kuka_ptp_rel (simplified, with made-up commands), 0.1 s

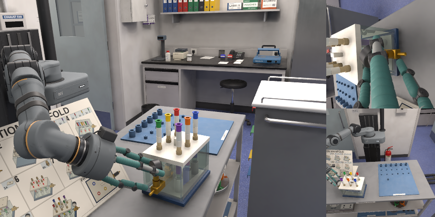R joints 69 -30 85 35 34 90 -113, 663 -263 111, 50 67 -54, 53 -74 -42, 64. Torso joints 851. Base. Camera 971 -846 509, -39 87 -31, 91 40 -3

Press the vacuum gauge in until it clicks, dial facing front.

PTP_REL {A1 0.24, A2 0.46, A3 -0.88, A4 -0.05, A5 -1.00, A6 1.29, A7 0.00}
